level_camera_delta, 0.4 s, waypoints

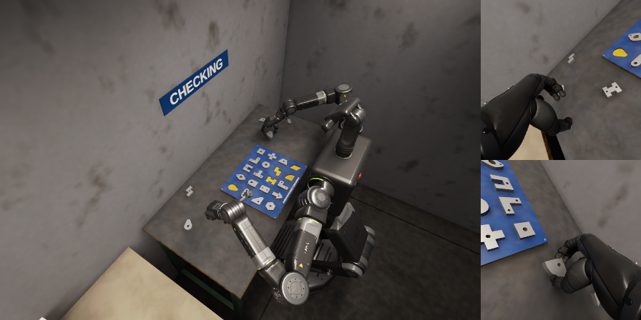R 155 1123 1179, 0 100 1, -100 0 -3, 31, tips 15 22 124, 24 69 126, 6 68 125, -10 43 56, -22 42 51. L -113 983 523, 0 100 0, 73 0 -68, 44, tips 15 -17 124, 24 -76 125, 7 -76 125, -10 -40 66, -21 -39 59. Base. Camera 2050, -2 76 65, 100 3 0

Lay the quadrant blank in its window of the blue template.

R530500400499431500485t501519495i498488497m500490497r500500500l501500500 L499500500499499500499t500501500m500500500r500500500l500500500 B500500500
